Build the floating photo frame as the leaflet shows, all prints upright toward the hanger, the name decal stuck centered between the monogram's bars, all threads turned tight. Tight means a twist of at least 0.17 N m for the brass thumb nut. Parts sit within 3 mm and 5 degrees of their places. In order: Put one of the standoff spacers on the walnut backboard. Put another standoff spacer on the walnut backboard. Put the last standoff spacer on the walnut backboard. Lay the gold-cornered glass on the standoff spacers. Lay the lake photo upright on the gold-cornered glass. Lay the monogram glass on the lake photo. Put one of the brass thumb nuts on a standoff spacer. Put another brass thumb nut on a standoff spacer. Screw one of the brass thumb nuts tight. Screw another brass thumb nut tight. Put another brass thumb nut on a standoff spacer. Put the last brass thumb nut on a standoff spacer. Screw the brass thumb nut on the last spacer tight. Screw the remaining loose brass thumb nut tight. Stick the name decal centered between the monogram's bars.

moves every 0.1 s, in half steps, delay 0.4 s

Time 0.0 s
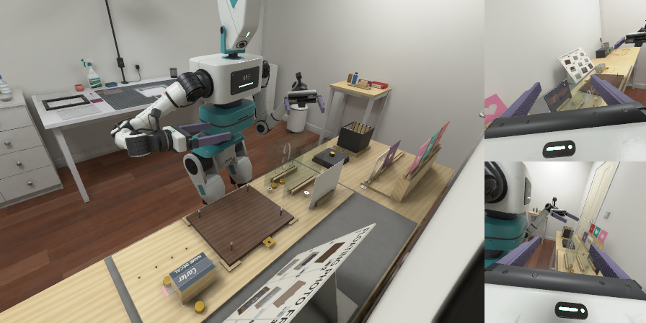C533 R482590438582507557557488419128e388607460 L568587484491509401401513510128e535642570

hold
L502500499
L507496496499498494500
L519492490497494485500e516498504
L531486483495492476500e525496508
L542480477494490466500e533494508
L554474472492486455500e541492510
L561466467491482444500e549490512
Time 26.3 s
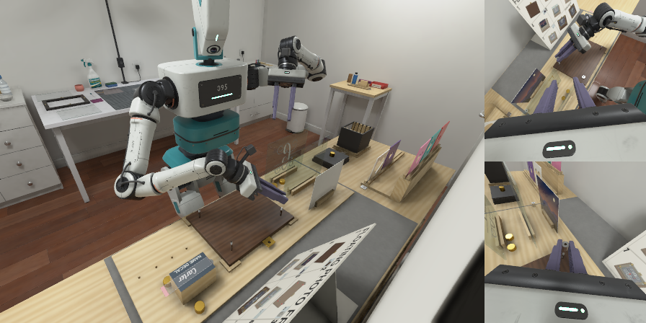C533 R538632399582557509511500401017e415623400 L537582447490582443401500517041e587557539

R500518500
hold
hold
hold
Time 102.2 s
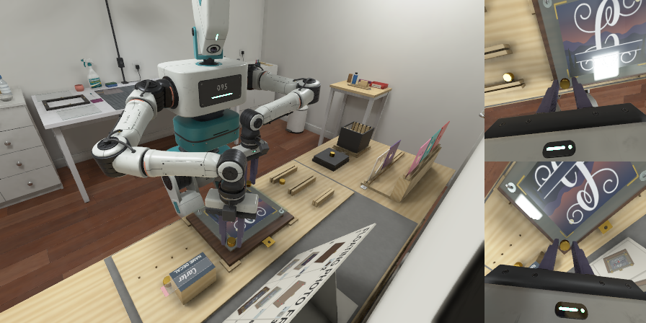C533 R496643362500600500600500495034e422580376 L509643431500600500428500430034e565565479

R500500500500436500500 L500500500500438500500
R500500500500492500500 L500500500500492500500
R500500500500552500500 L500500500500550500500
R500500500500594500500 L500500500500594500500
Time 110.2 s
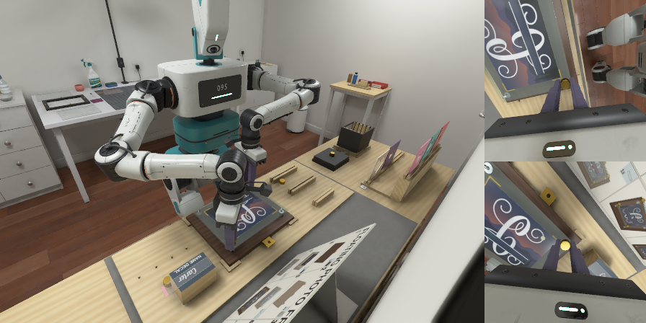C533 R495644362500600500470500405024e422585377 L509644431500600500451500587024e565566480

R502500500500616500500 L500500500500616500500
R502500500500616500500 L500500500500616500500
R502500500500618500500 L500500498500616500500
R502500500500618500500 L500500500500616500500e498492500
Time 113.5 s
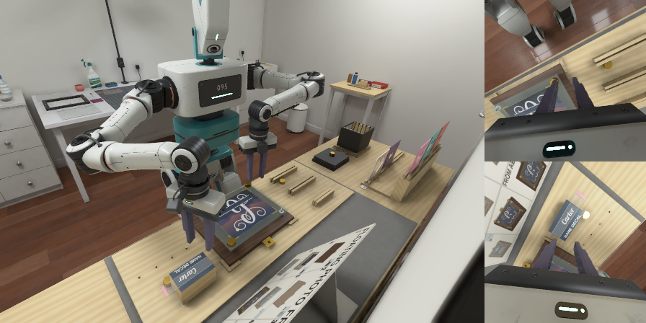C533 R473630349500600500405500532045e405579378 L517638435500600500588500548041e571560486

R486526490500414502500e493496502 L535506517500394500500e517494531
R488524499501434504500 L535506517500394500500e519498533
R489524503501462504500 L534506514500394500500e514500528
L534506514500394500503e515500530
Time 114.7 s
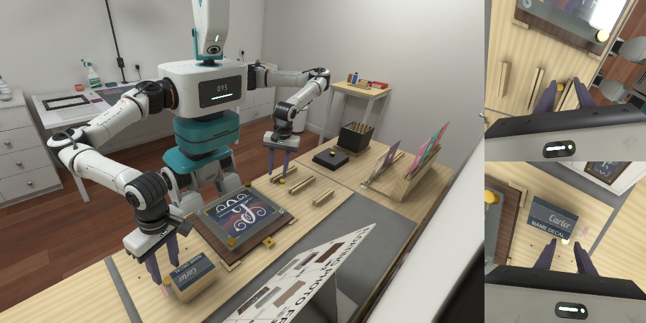C533 R455643338500600500445500416045e393579381 L540641446500600500402500522044e582560507

L509502504500458500500
L502500500500486500500
hold
hold
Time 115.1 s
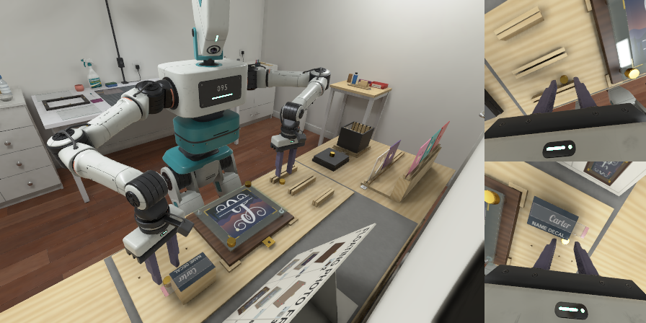C533 R455643338500600500445500417045e393579381 L547643450500600500414500449044e585562514

R498514500 L500512500
R498528500 L499526498
R498538501 L499538498502502500500
R498540501 L500540498
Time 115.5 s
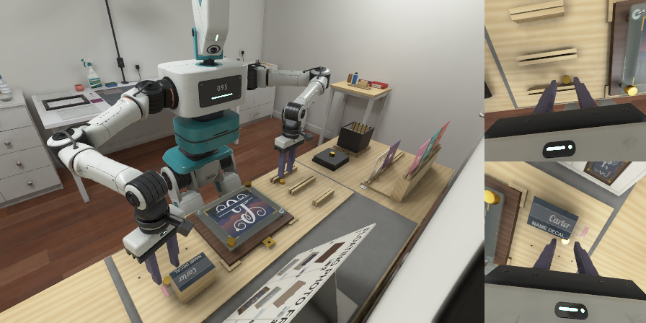C533 R455643338500600500445500417045e393578381 L548643451500600500426500433044e585561515

R498536500500502500500 L498538500
R498532500 L498530500
R498518501 L500518500
R500506502
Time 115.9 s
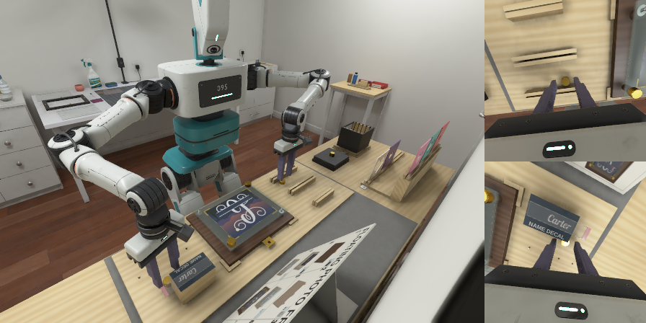C533 R455648339500600500445500417045e393580381 L548648450500600500425500434044e585563513

hold
R500500500500500500460 L500500500500500498460
R500500500500500500460 L500500500500500498460
R500500500500500500460 L498500500500500500460
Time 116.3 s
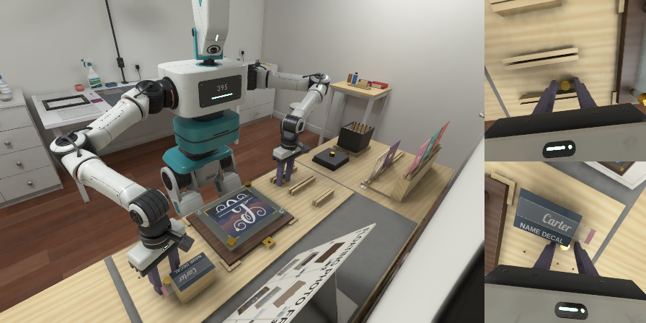C533 R454655339500600500444500417045e393582382 L547654450500600501425500434044e584567512

hold
R500500500500500500472 L500500500500500500467
hold
hold
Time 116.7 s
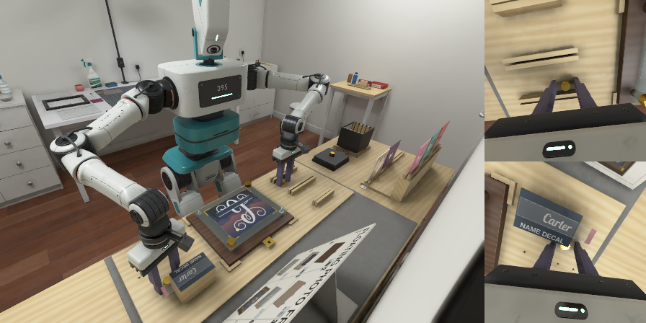C533 R454655339500600500444500417045e393582382 L547655450501600501425501434044e584567512

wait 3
R500480500 L500476500
R501458502 L499452496500496500500
R506446518 L494444472500476500500
R509448539500496500500 L489450442500454500500
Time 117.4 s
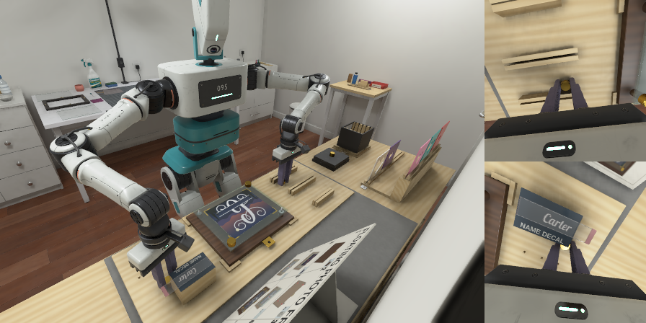C533 R454655339500600500444500417024e393582382 L547655450500600501425501434024e584567512

R515462567500472500500 L482462411500430500500e469480425
R521476593502446500500 L479474392500414500500e456484409
R526484605502420500500 L477478381498408500500
R526484607502402500500 L476480379497408497500
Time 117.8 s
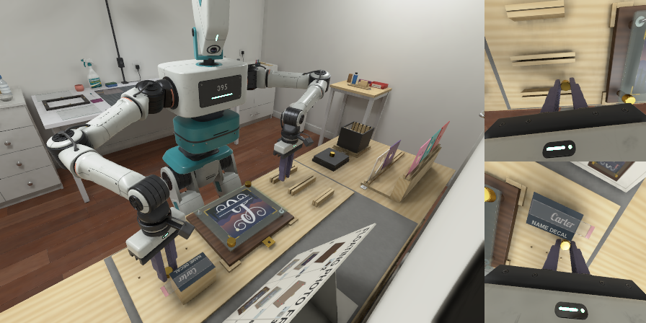C533 R455646342500600500444500417024e392580382 L547645446500600500434501425024e584563511

R524484607502394500500 L474484378499408498500
R526484607502394500500 L473488380498408500500
R526484605502394500500 L478494402496406499500
R525484601502392500500e528500488 L484498428497408497500
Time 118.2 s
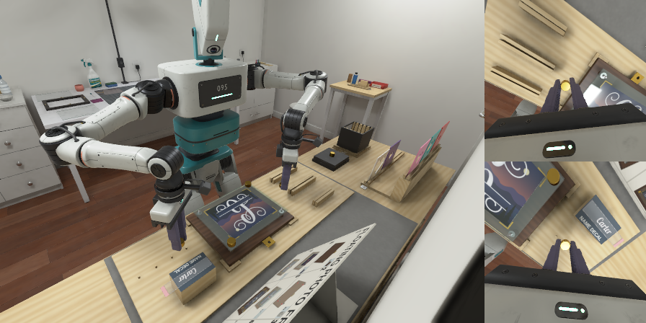C533 R460640362500600499488499401024e388577383 L542639422500600501493501400024e575560491

R520486579502392500500e529498489 L491504459497422497500
R512492552502394500500 L494508480499442498500
R506498526504394501500 L499506494498468500500
R502500507502394500500
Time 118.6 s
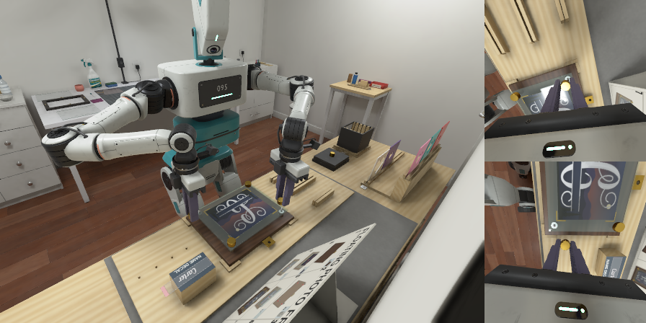C533 R465637384500600499564499423024e389578383 L537637399499600501559501420024e557562472

R500500500500396500500 L502500500500498500500
R500500500500396500500
R504504499500394500500
R511508498500394500500
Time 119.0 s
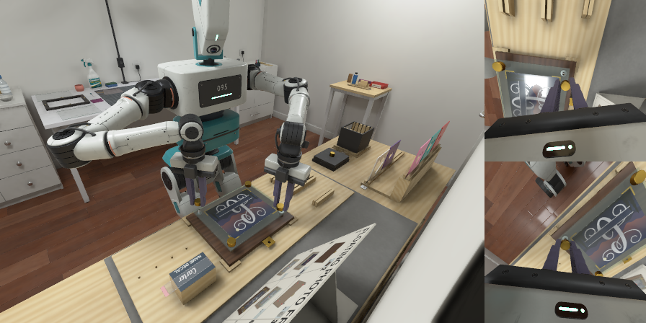C533 R467635394500600500600500494024e394578381 L535638395500600500584500446024e550563468

R512508501498394500500e514496495
R510508500498396500500
R510508500498412500500 L500500500
R508508500500432500500
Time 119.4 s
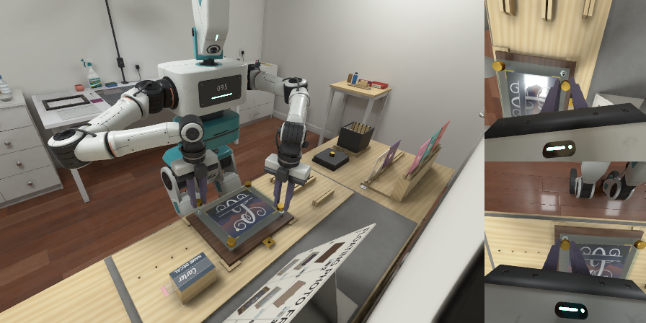C533 R468636394500600501574500567024e394578381 L536638395500600501584500446024e551563468

R506504499500462500500
hold
R500500500
R500500500500500500500
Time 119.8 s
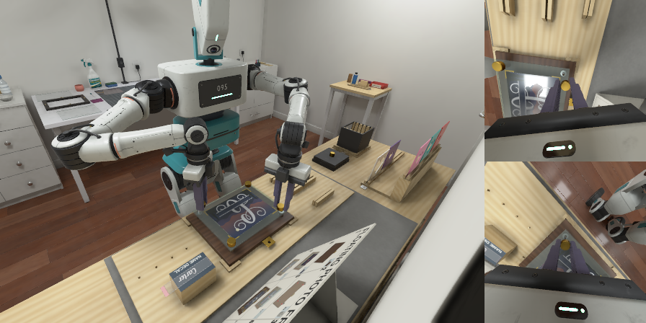C533 R470638394500600500512500599024e397578380 L536638395500600501584500446024e551563468

hold
R498500500 L501500502
R490506500 L505504514
R481512502 L511510523
R483514502 L513514524
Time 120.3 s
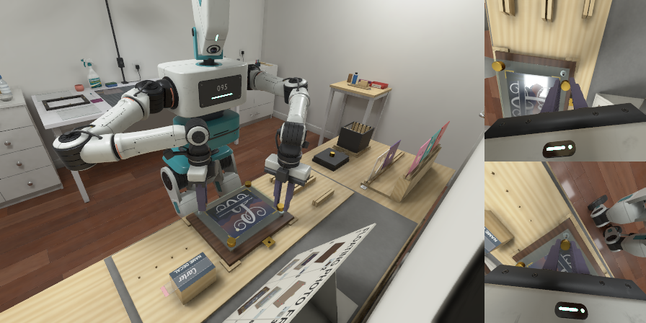C533 R471638394500600500501500600024e398579380 L536638395500600501584500446024e551563468

R489514502 L508516518
R496514499 L503516511
R500512498 L501512502
R500506500 L500506500
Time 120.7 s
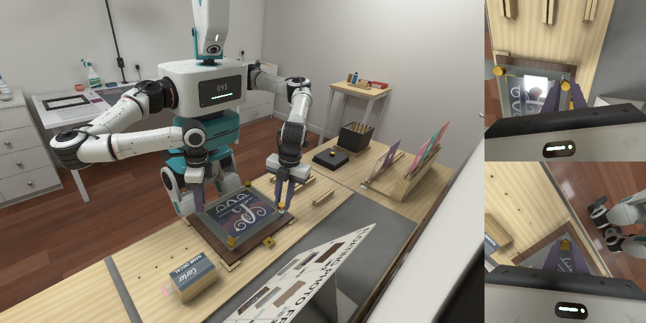C533 R468640394500600500501500600024e395579380 L537639398500600500584500446024e554562470

R500502500
hold
hold
R500502500500548500500 L502502499500550500500
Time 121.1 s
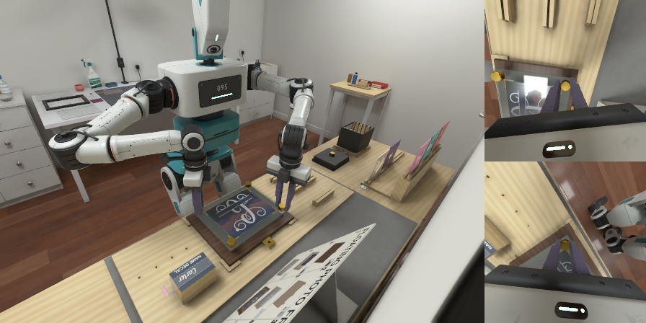C533 R467643394500600500501500600024e394579381 L538642400500600500584500446024e557564472

R500502500500598500500 L503502497500598500500
R500502500500616500500 L503502495500614500500
R500502500500618500500 L501502494500616500500
R500502500500616500500 L501502494500618500500
R500502500500616500500 L499502494500618500500
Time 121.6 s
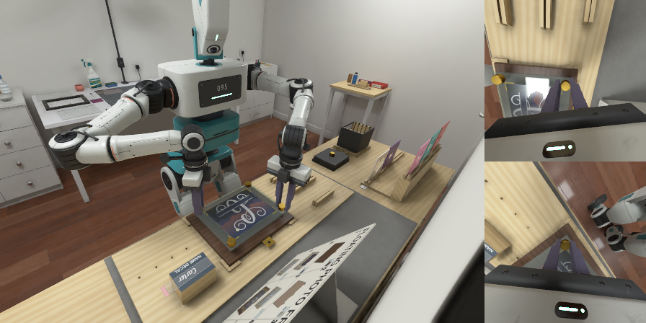C533 R467643394500600500516500599024e394579381 L538642400500600500575500434024e556564472

R500502500500616500500e498498500 L499502494502616500500
R500502500500616500500 L497502495502616500500
R500502500500616500500 L495500495500618500500
R500502500500618500500 L495500497500618500500
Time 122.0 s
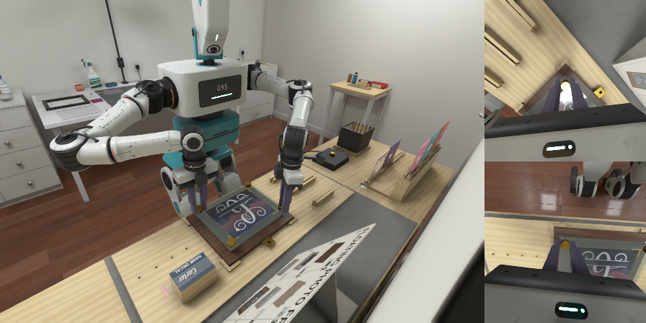C533 R467643394500600500586500551024e394581381 L539642399500600500497500400024e556565471

R500502500500618500500 L495500497500616500500
R502502500500616500500 L494500499500616500500
R502502500500616500500 L494500501500618502500
R502502500500616500500 L494500501501618502500
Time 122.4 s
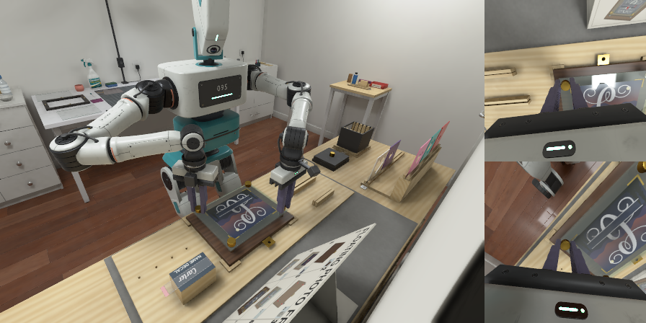C533 R467643394500600500594500465024e393581382 L538642398500600501421501439024e554567470

R502502500500616500500 L493500502502616500500
R502502500500618500500e498500500 L495500503500616502500
R502502500500618500500 L495500505501616502500
R502502499500616500500 L497500505502616500500
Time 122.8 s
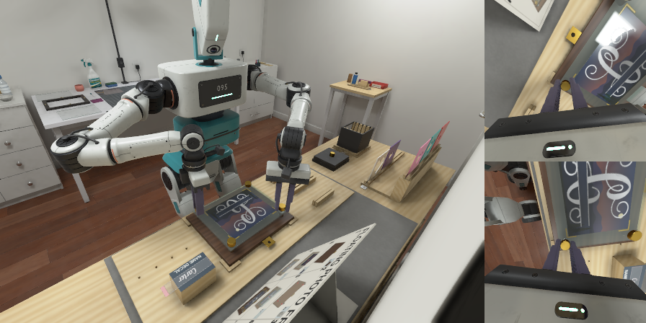C533 R467643394500600500532500405024e393582382 L537642398501600500403500523024e554567470

R502502499500616500500 L499500506502618500500
R502502499500616500500 L499500506501618502500
R500502498500616500500 L501500506501616502500
R500502498500618500500 L501500506502616500500
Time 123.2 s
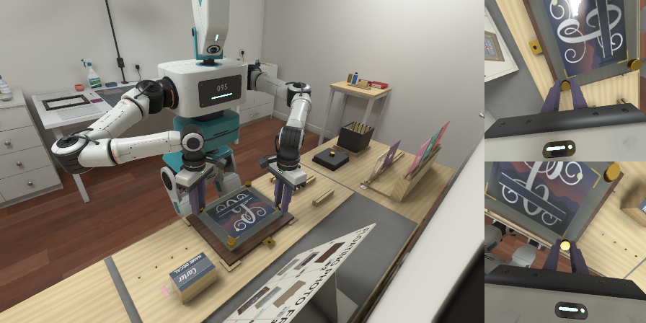C533 R467643394500600500447500415024e394583382 L536642398501600500456500590024e554567470

R500502498500618500500 L503500505502618500500
R500502498500616500500e500500500 L503500505502618500500
R500502498500616500500 L505500503502616500500
R500502498500610500500 L506500501502608500500
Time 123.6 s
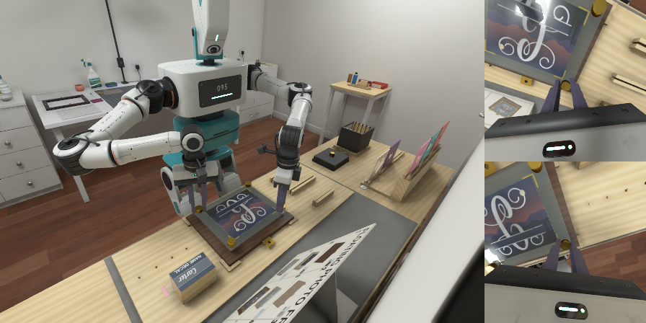C533 R467643394500600500401500487024e394585382 L536643399500600500542500591024e556568472

R500502498500568500500 L504500501500568500500
R500502498500524500500 L500500500500524500500
hold
hold
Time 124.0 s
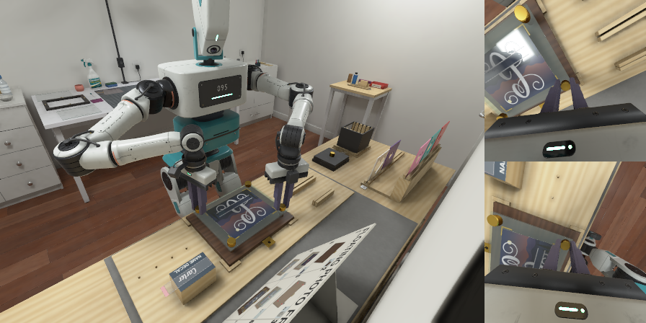C533 R467643394500600500427500569024e393585382 L537643400500600500597500524024e557568472

R500500500500500500500
hold
hold
hold
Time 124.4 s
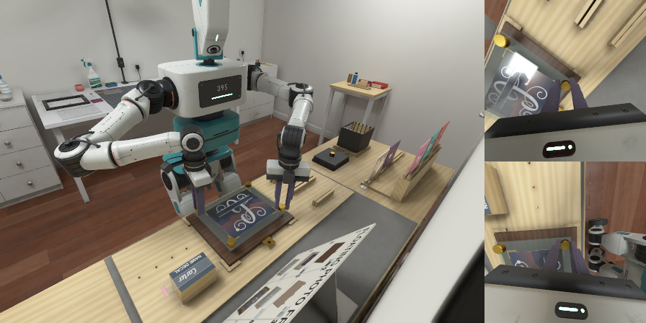C533 R467643394500600500452500588024e394586383 L537643400500600500600500494024e557569472

R500502500500494500510 L500500500500496500510
R498502500500484500500 L500500500500486500500
R498502500500446500500 L499500496500446500500
R500502500500406500500 L498500489500406498500
R500500498500388500500 L500500492500388498500
R500500500500384500500 L503500497498384500500
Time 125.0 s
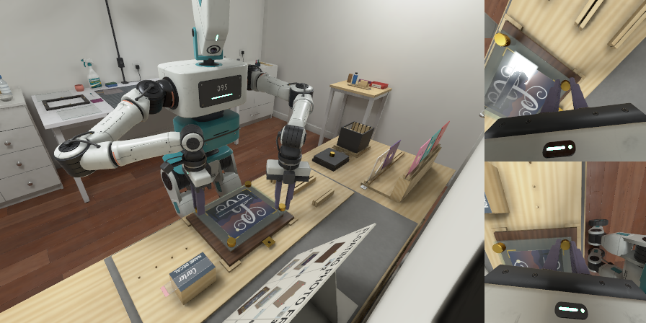C533 R467643394500600500449500586024e394586383 L537643400500600500600500497024e557568472

R500500500498384500500 L502500500498384500500
R500500500498384500500 L500500500500384500500
R500500500500384500500 L500500500500384500500
R500500500500386500500 L500500500500384500500
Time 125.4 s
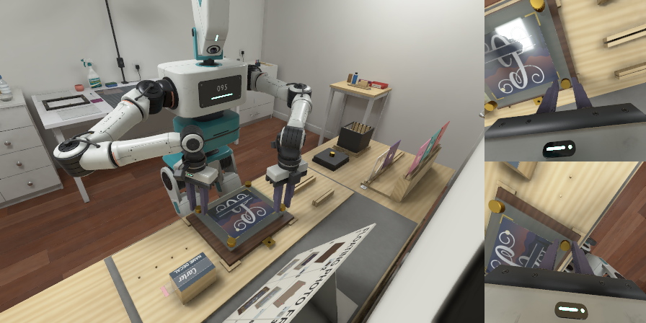C533 R467643394500600500406500534034e394585382 L537643399500600501579499562034e555568471

R500500500500386500500e499488498 L500500500500386500500
R500500500500384500500 L500500500500386500500
R500500500500384500500 L500500500499384498500
R500500500502384500500 L500500500499384498500
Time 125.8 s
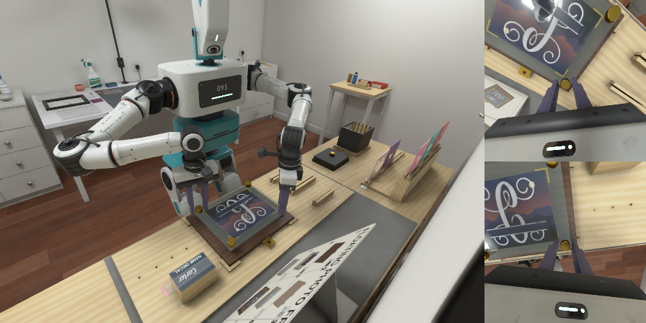C533 R467643394500600500414500449034e394585382 L537643399500600501502499600034e555568471

R500500500502384500500 L500500500500384500500
R500500500500386498500 L500500500500384500500
R500500500500386498500 L500500500498384500500
R500500500500384500500 L500498500498386500500
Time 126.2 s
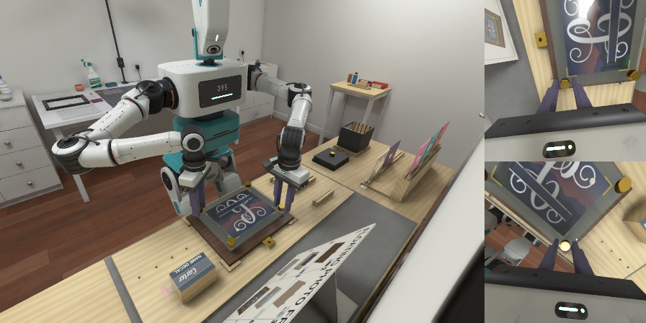C533 R467643394500600500485499401034e394583382 L537643399501600500425500566034e555568471

R500500500500384500500 L502500500500386500500
R500500500500384500500 L500500500500384500500
R500500500500384500500e499490498 L498500500500384500500
R500500500500386500500 L500500500500384500500
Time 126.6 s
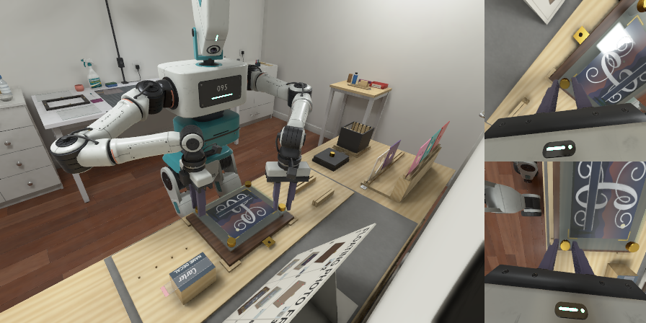C533 R467643394500600500566500425034e393582382 L537643399500600500401500484034e555568471

R500500500500386500500 L500500500500384500500
R500500500500384500500 L500500500500384498500
R500500500500384500500 L500500500500386498500
R500500500500386500500 L500500500500386500500
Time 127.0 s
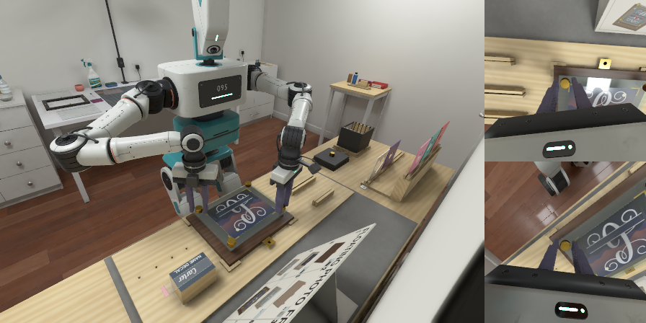C533 R467643394500600500600500503034e393581382 L537642399500600500449500414034e555567471

R500500500500386500500 L500500500500384500500
R500500500500392500466 L500500500500392500466
R500500500500436500500 L500500500500438500500
R500500500500492500500 L500500500500492500500
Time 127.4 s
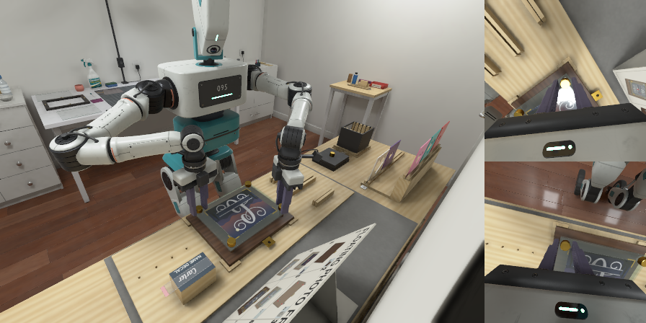C533 R467643394500600500562500579034e393581381 L537642399500600501534500406034e555567471

R500500500500552500500 L500500500500550500500
R500500500500594500500e498496500 L500500500500594500500
R500500500500612500500 L500502500500612500500
R500500500500616500500 L500502500500616500500
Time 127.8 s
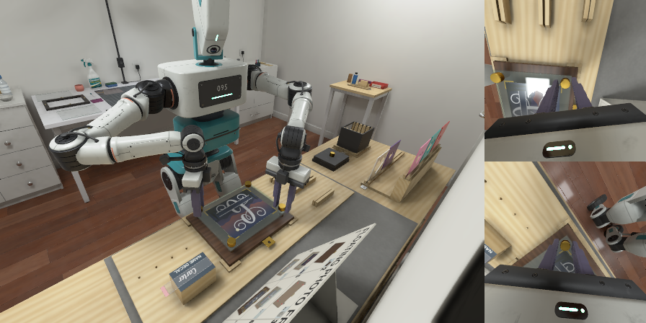C533 R467643394500600500506500600033e393580381 L537642399500600501581500442034e555566471

R500500500500616500500 L500502500500616500500
R500500500500616500500 L500502500500616500500
R500500500500616500500 L500502500502616500500
R500500500500616500500 L500502500502616500500
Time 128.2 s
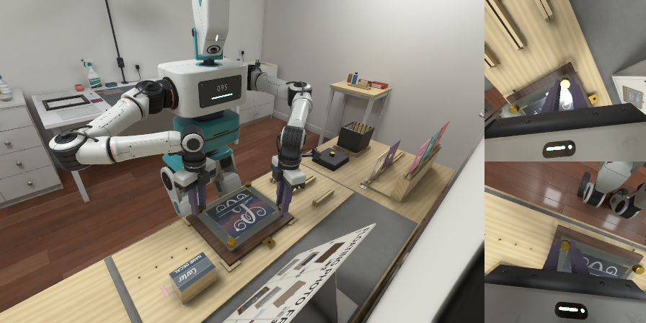C533 R467643394500600500569500572023e393580381 L537642399500600500525500403023e555567471

R500500500500616500500 L500502500500616500500
R500500500500616500500 L500502500500616500500
R500500500500616500500e500498500 L500502500502616500500
R500500500500616500500 L500502500502616500500
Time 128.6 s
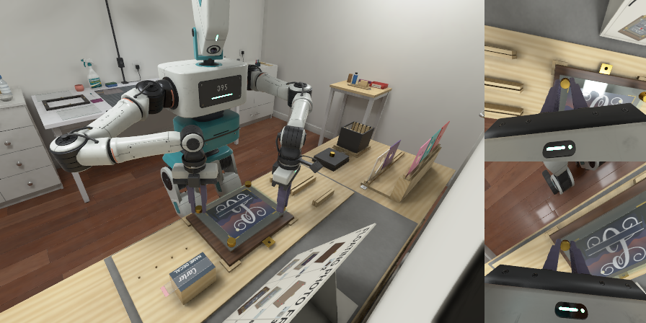C533 R467643394500600500600500493023e393581382 L537643399500600501441501419023e555567471

R500500500502616500500 L500502500500616500500
R500500500502616500500 L500502500500616502500
R500500500500616500500 L498502500501616502500
R500500500500616500500 L498502500502616500500
